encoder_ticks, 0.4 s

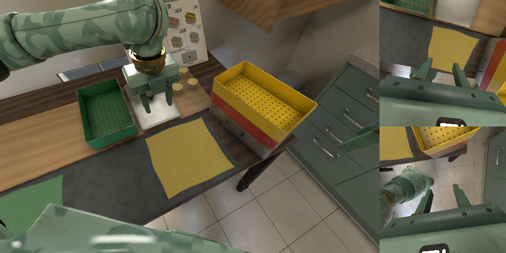R joints 82 73 -65 127 128 -112 45, 400 -299 1037, 11 12 -99, 70 -71 -1, 50. L joints 92 41 -80 116 131 -121 155, 424 161 1017, 0 1 -100, 63 -78 -1, 50. Torso joints 328. Base. Head 12 55. Camera 140 14 1353, 56 12 -82, 21 -98 0
2976,2873,1310,3488,3500,775,2563,50,3092,2518,1138,3366,3536,666,3806,50,328,0,0,2048,2186,2673

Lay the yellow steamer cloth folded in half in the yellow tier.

3020,2720,1235,3548,3483,740,2802,50,3066,2507,1142,3331,3504,671,3770,50,328,0,0,2048,2188,2672
